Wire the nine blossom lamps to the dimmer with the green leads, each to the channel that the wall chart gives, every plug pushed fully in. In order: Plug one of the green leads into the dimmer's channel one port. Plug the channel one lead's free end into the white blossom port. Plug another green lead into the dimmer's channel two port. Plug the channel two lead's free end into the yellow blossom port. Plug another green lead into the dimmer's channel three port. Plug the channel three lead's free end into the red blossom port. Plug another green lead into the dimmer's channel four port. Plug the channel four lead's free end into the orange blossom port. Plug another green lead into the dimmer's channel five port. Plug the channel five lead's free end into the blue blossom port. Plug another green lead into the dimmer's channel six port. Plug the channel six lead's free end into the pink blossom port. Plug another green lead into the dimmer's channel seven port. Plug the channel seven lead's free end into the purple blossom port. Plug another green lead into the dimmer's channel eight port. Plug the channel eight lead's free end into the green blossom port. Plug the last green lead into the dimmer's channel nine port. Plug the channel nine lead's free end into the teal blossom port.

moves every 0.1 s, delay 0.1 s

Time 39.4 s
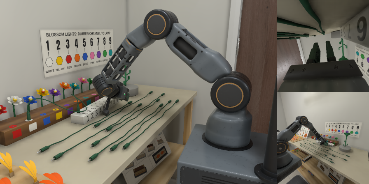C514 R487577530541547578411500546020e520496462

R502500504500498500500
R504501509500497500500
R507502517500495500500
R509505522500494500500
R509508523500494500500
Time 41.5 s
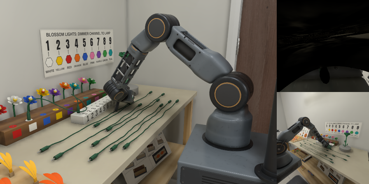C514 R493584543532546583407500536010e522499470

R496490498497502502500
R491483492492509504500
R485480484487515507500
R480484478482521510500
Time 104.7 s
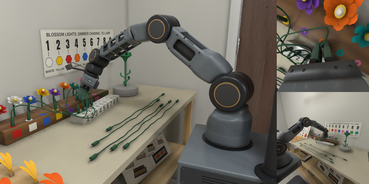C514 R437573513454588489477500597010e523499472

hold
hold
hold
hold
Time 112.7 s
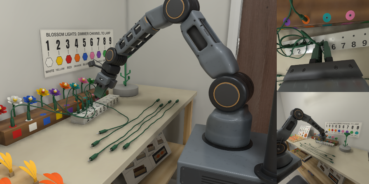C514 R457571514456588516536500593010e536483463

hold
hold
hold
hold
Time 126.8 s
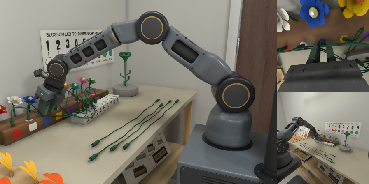C514 R414573468458588521545500589020e512499445

R503494499
R506486499500499499500
R510473499499498498500
R514462501498497497500
R520451506498494495500
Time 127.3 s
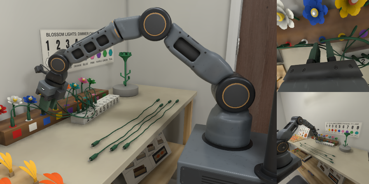C514 R417565468459589520544500590020e517493444

R525447512497491492500
R531449518496488489500
R536454523495485486500
R542465528495483483500
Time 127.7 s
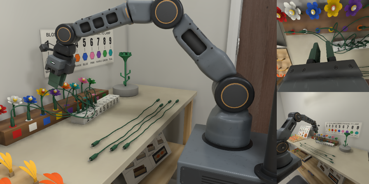C514 R429544474469595510530500595020e526485448

R545477532496481481500
R547490534498480480500
R548500535499480479500
R547509534500481480500
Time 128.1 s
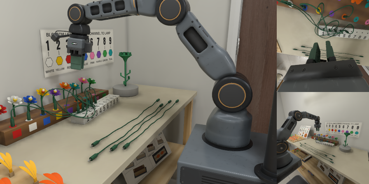C514 R449535487494600501502499600020e529485454

R547515534502481480500
R547518534503481480500
R544520533504482481500
R543523532506482482500
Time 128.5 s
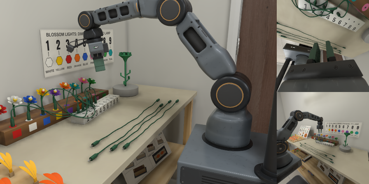C514 R468542501522597506475500597020e531485458

R543525531507482483500
R543525531508482483500
R542526531509482484500
R541527530511481485500
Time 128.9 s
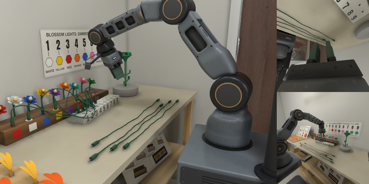C514 R487552514542588524450500587020e534483460

R541527529512481485500
R541527529512482486500
R541526529513482487500
R541526529515481487500
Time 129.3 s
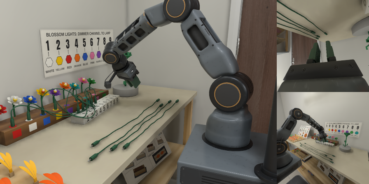C514 R504563527549572549429500571020e537482461

R539524527515481488500
R534522523513483491500
R527519517511486493500
R517515510508491496500
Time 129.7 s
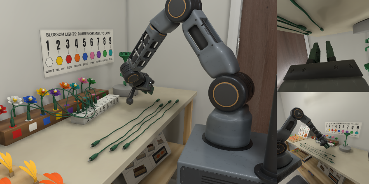C514 R519573537543553573414500551020e539483465

R508512505504495498500
R503507502
hold
R501501500
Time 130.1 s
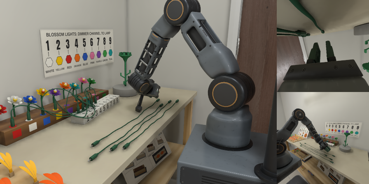C514 R523577539540547579411500545020e538484467

hold
hold
hold
R502501506
R505502513
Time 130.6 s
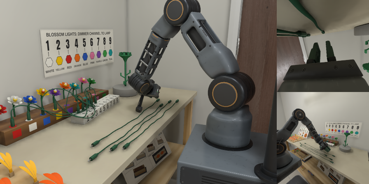C514 R523577540540547579411500545020e538485468

R510506522
R512509527
R510514523
R506516514
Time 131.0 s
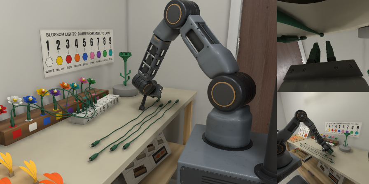C514 R528581550540547578411500545020e539488475

R503514507
R501509502
R500504500501500500500
hold
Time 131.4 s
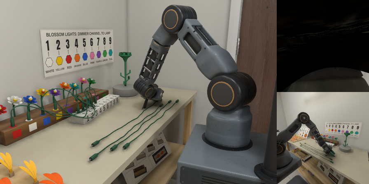C514 R528585552540547579411500545020e538491477

R500501500
R500501500499500500480
hold
hold
hold
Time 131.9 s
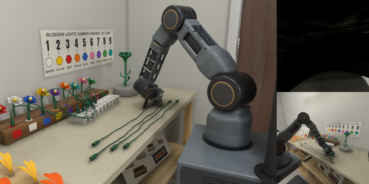C514 R528585552540547579411500545018e538491477

hold
hold
hold
hold
R499495499
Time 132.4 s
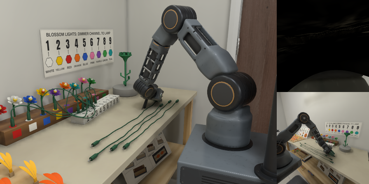C514 R528585552540547579411500545010e538491477

R497488499498502501500
R489481496493508504500
R479480492488514508500
R469484488483519512500
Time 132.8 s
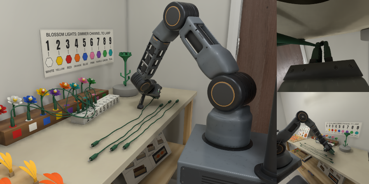C514 R524578550545557569417500555010e539488474

R464487485481523515500
R461490483481524518500
R461491483482524521500
R463491483484524522500
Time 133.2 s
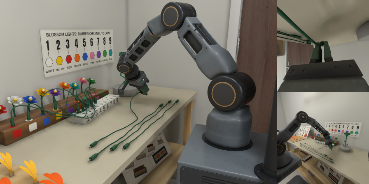C514 R508574543544583534440499580010e536490474

R464491483486525523500
R465492482488525524500
R467492481490525525500
R468493480493525526500
